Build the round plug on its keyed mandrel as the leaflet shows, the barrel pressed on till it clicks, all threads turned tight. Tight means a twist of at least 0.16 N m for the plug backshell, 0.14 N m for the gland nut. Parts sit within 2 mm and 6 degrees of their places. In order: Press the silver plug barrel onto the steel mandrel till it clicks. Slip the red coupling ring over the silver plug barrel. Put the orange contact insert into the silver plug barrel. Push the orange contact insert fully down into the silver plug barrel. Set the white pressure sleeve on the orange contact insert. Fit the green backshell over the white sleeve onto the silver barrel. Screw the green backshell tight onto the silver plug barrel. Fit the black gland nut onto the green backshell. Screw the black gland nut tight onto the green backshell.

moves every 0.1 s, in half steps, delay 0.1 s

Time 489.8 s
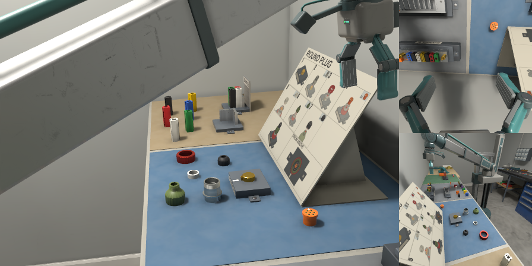C521 R562543397510599493484508598096e537494386

hold
R491502508
R477504519501502499500
R452514539510502496500
R425528561520504489485
R405544577533506486500
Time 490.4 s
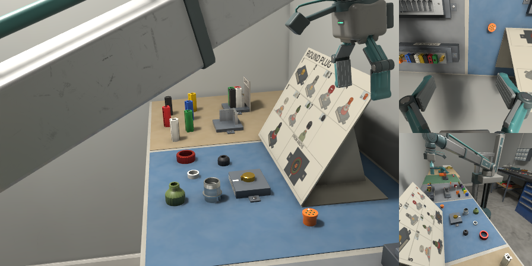C521 R559544399510599494485507599096e535495388

R393556588543506479475
R390566591546508479500
R390572591543508482484
R392578589533510489500
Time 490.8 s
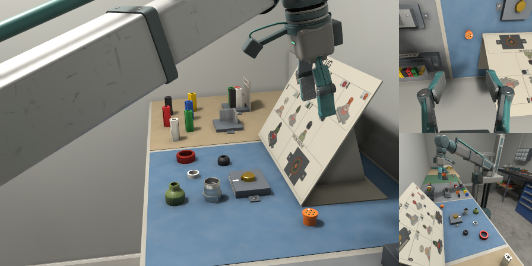C521 R545551411519597512488490599066e516503388

R393582588521510497495
R393586585505512506500
R393590582491512517500
R395592578481512526500
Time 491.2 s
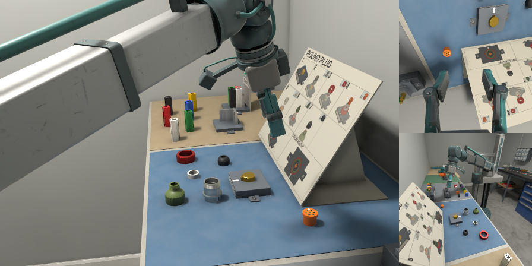C521 R530562423524594524492477597056e498516393

R397596577470512533500
R399598574469510534500
R402600571469510531500
R417592560476508525500
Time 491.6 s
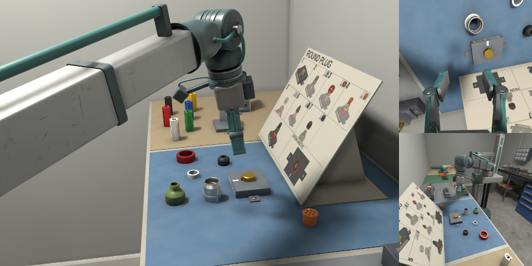C521 R515576435514598514500486599056e491526410

R434576547484506518500
R458554531
R477530516
hold
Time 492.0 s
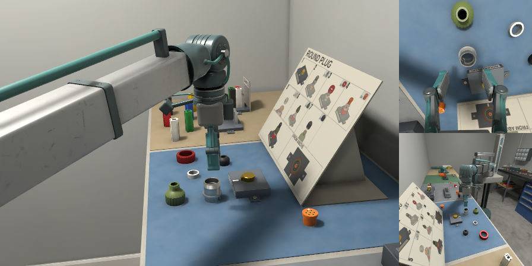C521 R502590444501600501505499600056e487536424

hold
hold
hold
R499516501
R500534503
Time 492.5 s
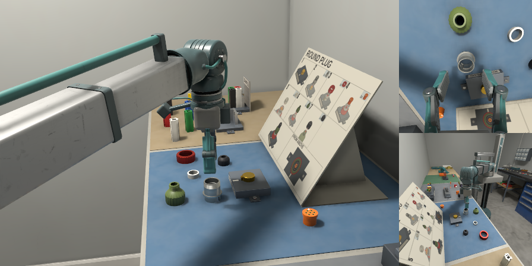C521 R500592445500600500506500600056e486537425

R500560503
R500576503500502500491
R501578501
R500568500
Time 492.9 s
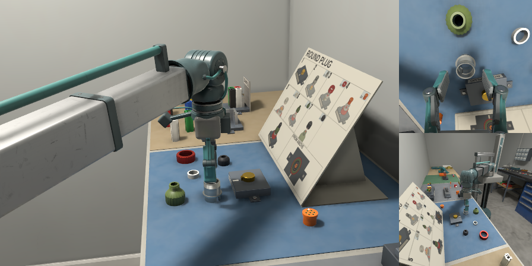C521 R500599446500600500506500600056e486543425

R500544500
R500524500
hold
R500504500500500500479
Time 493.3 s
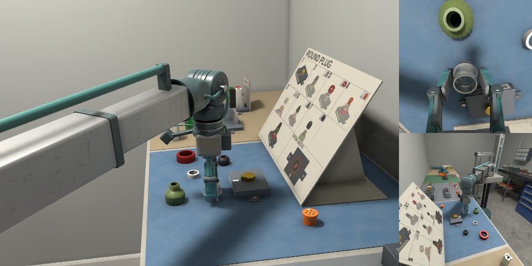C521 R500608446500600500507500600047e486551425

hold
R500500500
hold
hold
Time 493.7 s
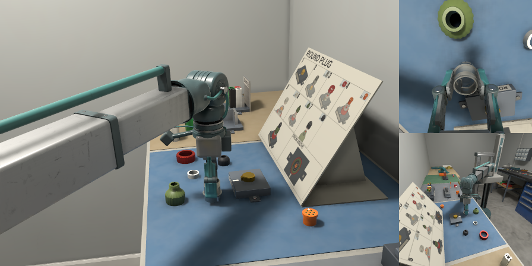C521 R500608446500600500507500600036e486551425

hold
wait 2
R500488500500510500500
R501476501500524500500
R510462505500554500500
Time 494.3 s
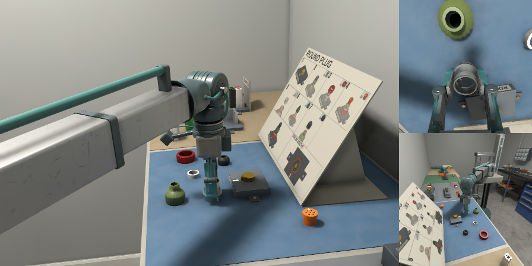C521 R500608446500600500507500600035e486551425

R517456509500580500500
R528458515500604500500
R535464520500616500500
R540470523500624500500
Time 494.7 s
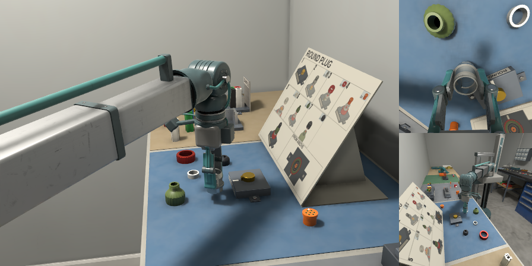C521 R502602447500600500540500592035e488546426

R543478523500626500500
R543484523500628500500
R546490523500628500500
R546494523500628500500
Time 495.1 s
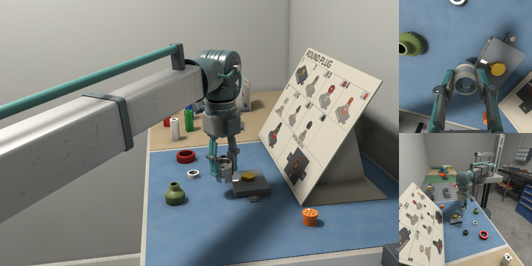C521 R508598450500600500587500549035e494543430

R547498524500628500500
R549500526500626500500
R550502527500618500500
R544504524500598500500
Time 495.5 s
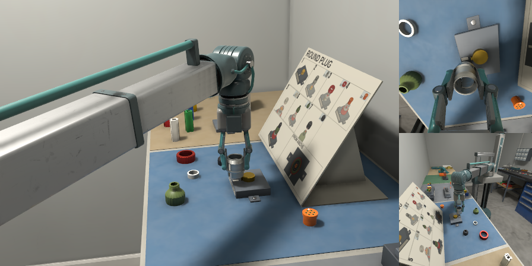C521 R515597454500600500599500485035e501542434

R537506520500576500500
R524506514500548500500
hold
R506500503
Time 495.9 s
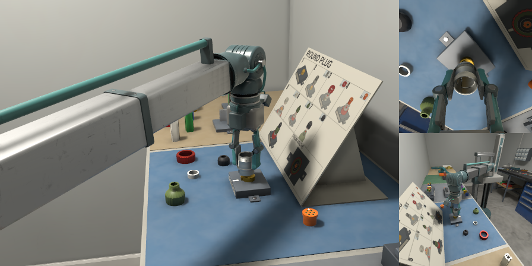C521 R521598457500600500582500443035e507543437

R503500500500504500500
hold
R500500500
hold
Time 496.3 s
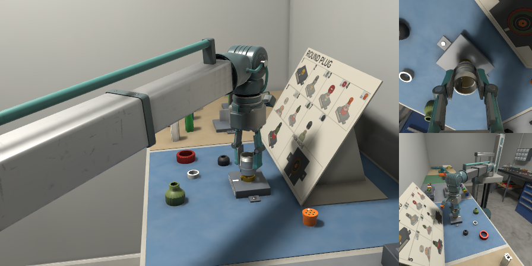C521 R522598458500600500579500439035e507543438

R500504500
R500510500500502500500
R501514501
R501516501
R500518500
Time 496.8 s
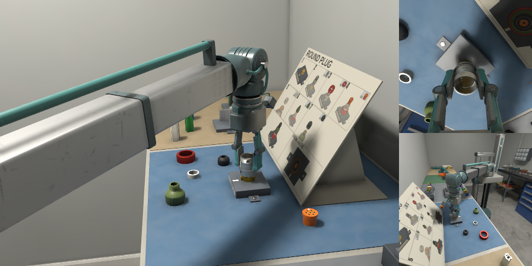C521 R522599458500600500579500438035e507544438

R500522500
R500526500
R500534500
R500538500
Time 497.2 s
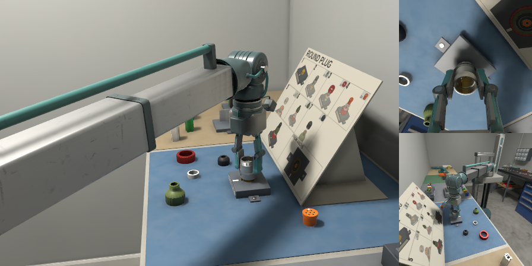C521 R522601458500600500578500438035e507546438

R500544500
R501544501
hold
R500526500
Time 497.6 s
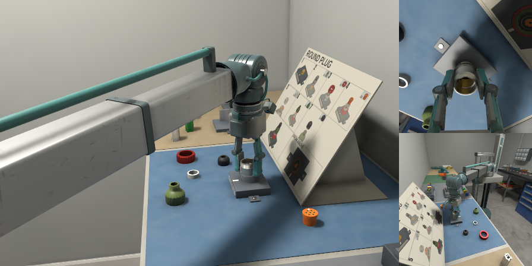C521 R522603458500600501578500438035e507548438

R500516500
R500504500
R500494500
R500490500
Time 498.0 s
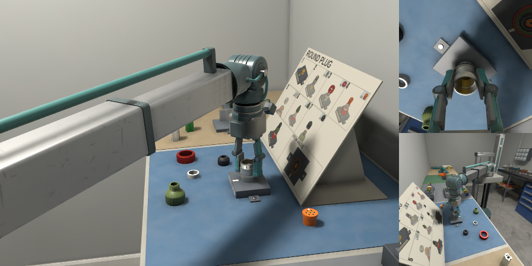C521 R522603458500600500578500438035e507547438

hold
hold
hold
R499498499
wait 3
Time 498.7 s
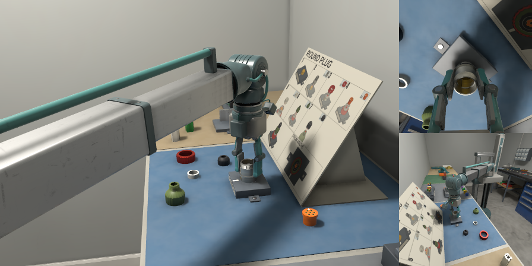C521 R522603458500600500578500438035e507547438

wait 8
R500500500500500500516
hold
hold
hold
R500500500
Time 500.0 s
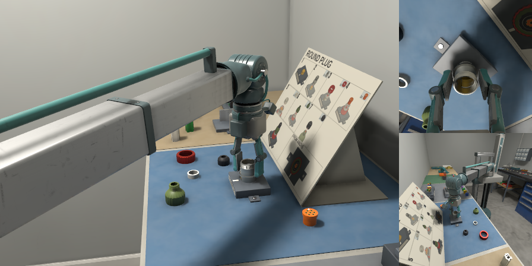C521 R522603458500600500578500438050e507547438

hold
R500498500
R500484500
R500464500
R497446506501500499500
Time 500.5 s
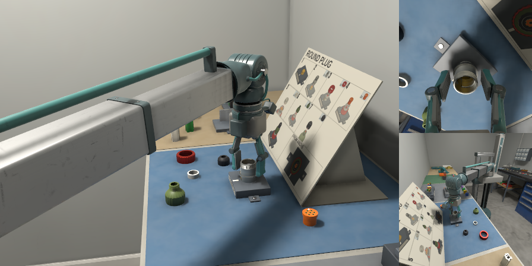C521 R522602458500600500578500438052e507547438

R490438512503498497503
R469448531507496496500
R445462556512492495512
R422482578517486492500
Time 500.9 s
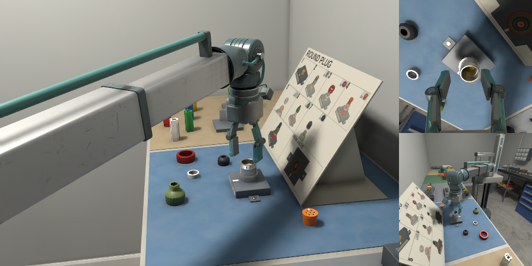C521 R520594460501600502579500439052e506539438

R407496594522482488518
R401510599526480487500
R400520604529480484500
R400528604529480484500
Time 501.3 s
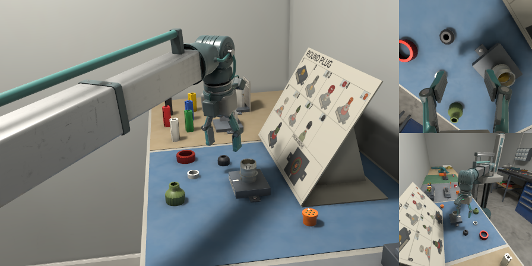C521 R507593474506599513584502446069e492538444

R400534604528480483500
R403540598526482484500
R409546593523484484500
R423544576519486488500
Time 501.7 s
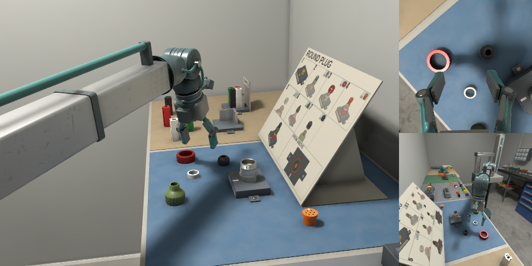C521 R492598489513595528589501455070e475544450

R441538560513490491500
R463528537509494495500
hold
hold
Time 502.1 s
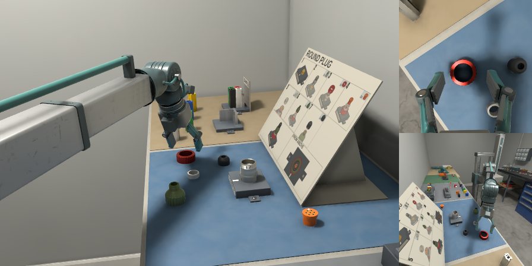C521 R483604498516592535592500460070e464551455

hold
hold
R500514500
R500526500500500500492
R501540499
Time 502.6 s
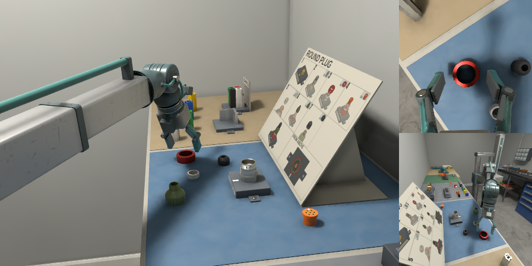C521 R482604499516592536592500460070e463552455

R500542500
R500532500
R500518500
hold
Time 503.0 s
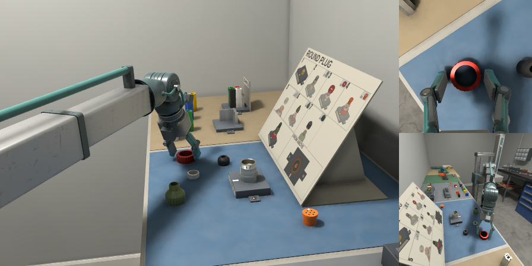C521 R482610499516592536592500460062e463558455

R500502500500498500483
hold
hold
hold
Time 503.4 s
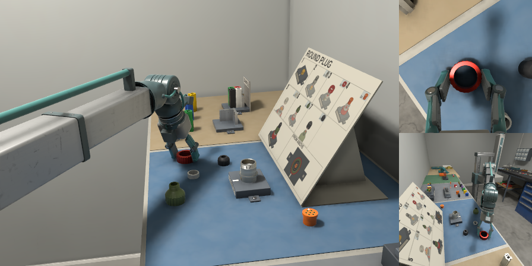C521 R482611499516592536592500461050e463558455

hold
hold
R503482497500502500500
R507462493500504500500
R524434475500506500500
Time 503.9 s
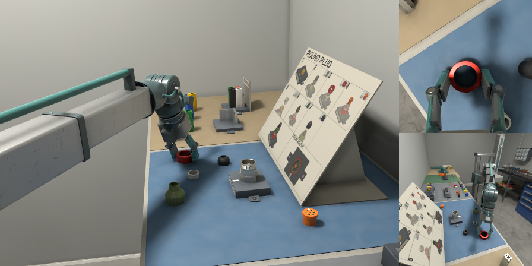C521 R482610499516592536592500461050e463558455

R540416455500510500500
R564416430500512500500
R580422413500514500500
R592438399500516500500
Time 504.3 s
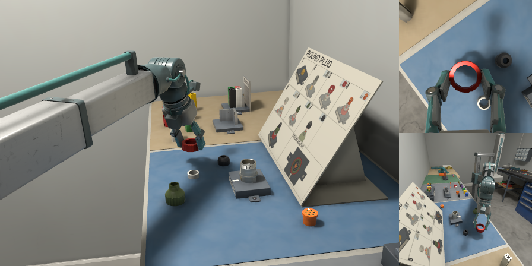C521 R489599492517592535590500456050e467549451

R599452392500518500500
R603466388500520500500
R605480387500518500500
R603492388500518500500
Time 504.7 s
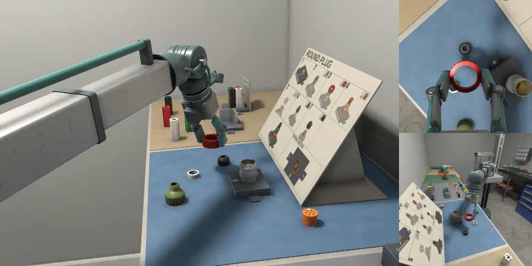C521 R503591476520592534585500448050e478541437

R598502393500514500500
R581510411500512500500
R562516432
R538514459
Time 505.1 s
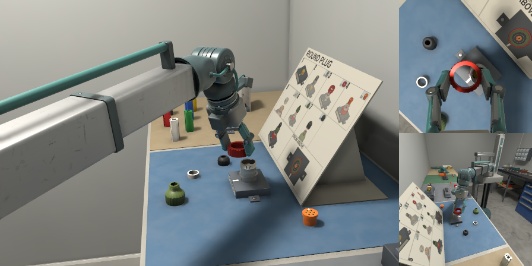C521 R518591460522592532581501442050e490541423

hold
R509504492
hold
R501500499500502500500
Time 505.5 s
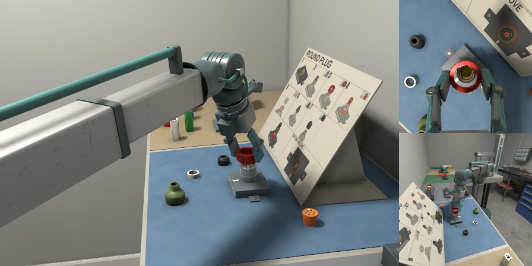C521 R521593457523592532581500441050e493542418

hold
hold
hold
R499508501
R499516501499498499500
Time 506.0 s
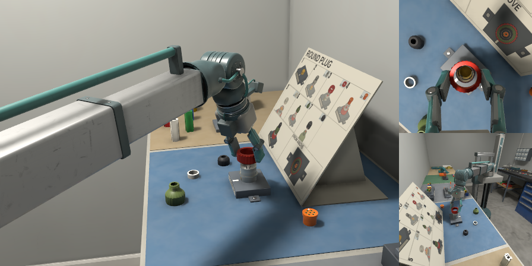C521 R521593456523592532580500440050e493542418

R499526501
R500534500
R500536500
R500536500
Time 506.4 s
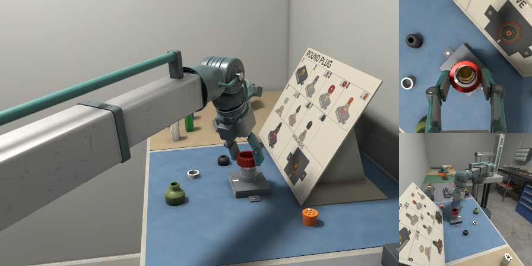C521 R521596457523592531581500441050e493545419

R500532500
R500530500
R500526500
R500524500
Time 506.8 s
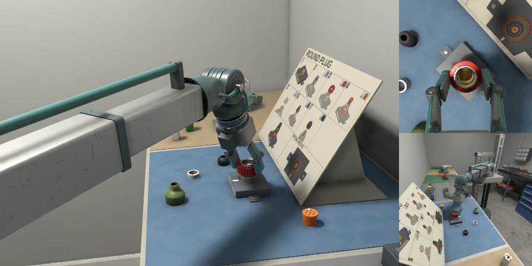C521 R521601457524592531581499441050e493549419

R500520500
R500516500
R500510500
hold
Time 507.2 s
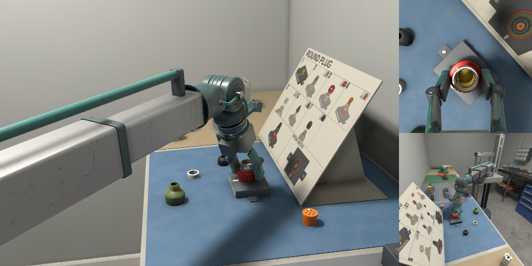C521 R521605457523592531581499441050e493552419

hold
hold
R500500500500500500513
hold
hold
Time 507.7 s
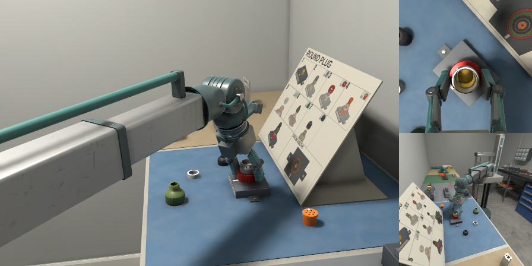C521 R521605457523592531581499441050e493553419

hold
hold
hold
R500498500
R500484500
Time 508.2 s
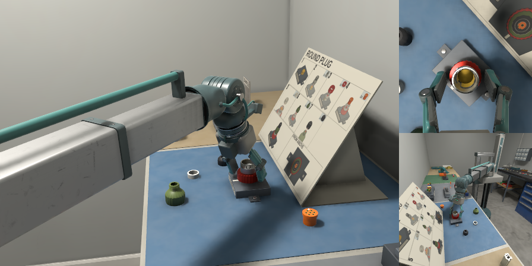C521 R521605457523592531581499441063e493553419

R500466500
R500446500
R503436494499504501500
R514436479498514507500
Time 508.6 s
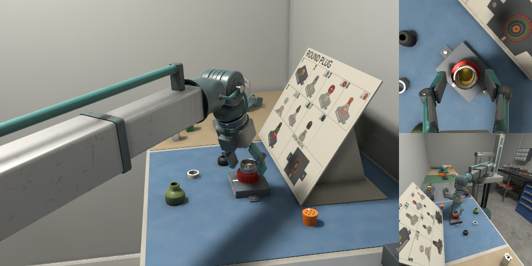C521 R521600457523592531581499441063e493550419

R528442460499530514493
R549448433499554525500
R564456411497576535485
R575468393494594541500
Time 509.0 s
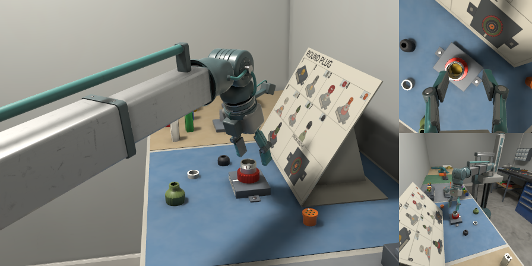C521 R526591450521594527569505428053e497541416

R582482383490606542500
R583506380487614539500
R581528384484616536500
R572554395482610530500
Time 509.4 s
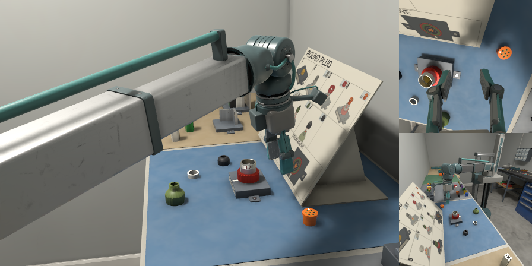C521 R538589433511598514520511403048e512535408

R563572409482598525500
R547576432485576516500
R530566456488552511500
R517544474493530507500
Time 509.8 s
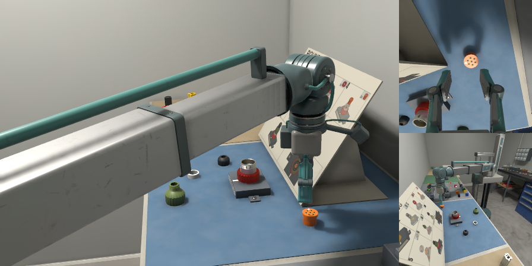C521 R547599420502600502470503405048e527542402

hold
hold
R500502500500502500500
hold
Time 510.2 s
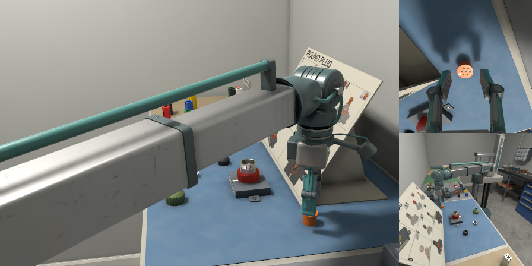C521 R548603418500600500461500408048e530547401

hold
R500508503
R500516503501500499491
R500524503
R500526500
R500520500
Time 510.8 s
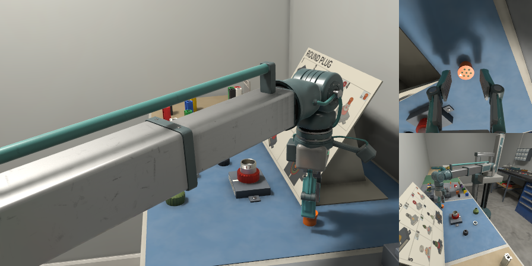C521 R548605418500600500461500408048e530549401

hold
R500504500
R500500500500500500480
hold
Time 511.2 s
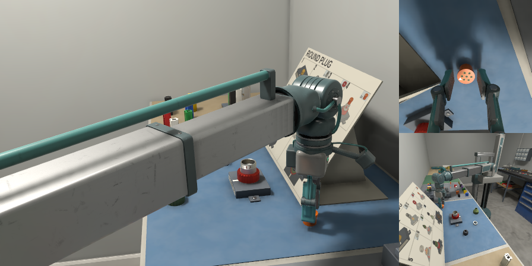C521 R548607418500600500461500408039e530551401

hold
hold
hold
hold
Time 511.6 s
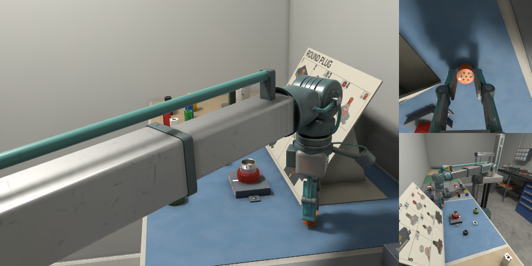C521 R548607418500600500461500408028e530551401

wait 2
R499484501500494500500
R495466507500482500500
R485440522500458500500
R473424541499432501500
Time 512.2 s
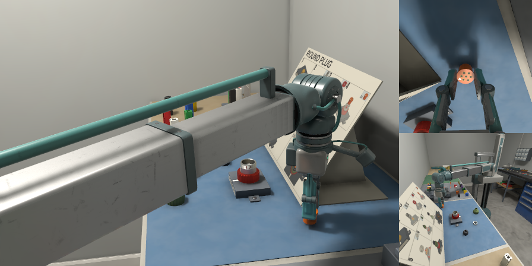C521 R548606418501600500464500407028e529549401

R458422563499406501500
R447430581500390500500
R440448591500380500500
R435462598500376500500
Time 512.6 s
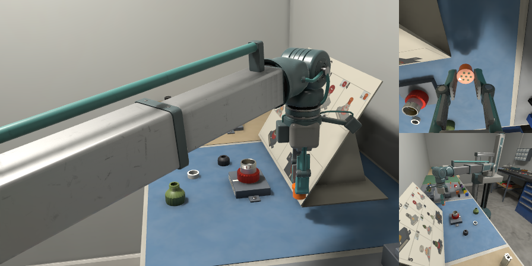C521 R543595426500600500504500400028e525540408

R434472599500374500500
R431482602500374500500
R431490605500380500500
R431496605500390500500
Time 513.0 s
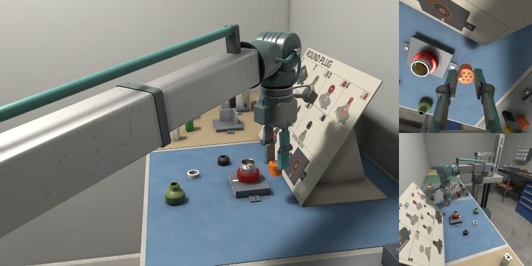C521 R533589441500600500563500423028e517535422

R440500591500412500500
R453502570500436500500
R471502543500462500500
R485502522
